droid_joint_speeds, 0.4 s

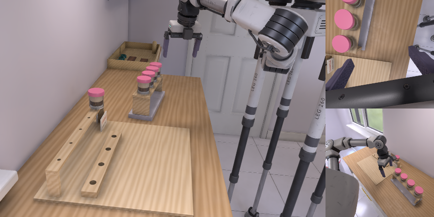R joints -38 110 66 124 57 84 14, 525 -224 278, -7 -22 -97, -96 28 0, 110. Torso joints 676. Base. Camera 1143 601 515, -51 -75 -42, -84 53 7

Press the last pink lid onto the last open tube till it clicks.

done
